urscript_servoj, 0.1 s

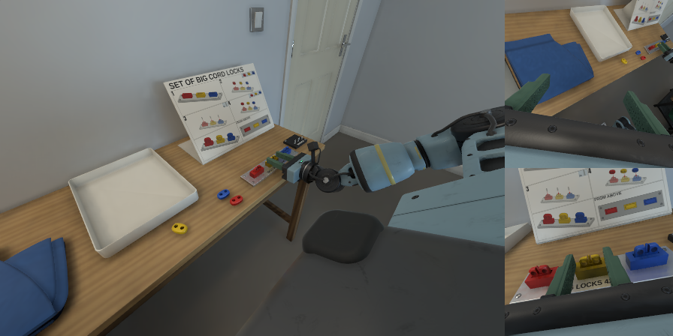R joints 66 93 -74 115 -61 -41 -35, 518 -500 823, 99 0 -12, 0 -100 0, 42. L joints 81 62 2 118 -77 96 12, 455 322 1090, 48 -59 -65, -65 -74 19, 110. Torso joints 316. Base. Head -46 40. Camera 202 -61 1226, 53 -55 -64, -72 -70 0
servoj([1.1480, 1.6276, -1.2970, 2.0081, -1.0631, -0.7116, -0.6105]) # right
rq_move(158) # right
servoj([1.4195, 1.0816, 0.0377, 2.0670, -1.3392, 1.6731, 0.2009]) # left
rq_move(0) # left
set_torso([0.316])
set_base([0.000, 0.000, 0.0000])
set_head([-0.7977, 0.7006])

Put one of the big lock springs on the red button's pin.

servoj([1.1508, 1.6523, -1.2891, 2.0325, -1.0480, -0.7061, -0.6164]) # right
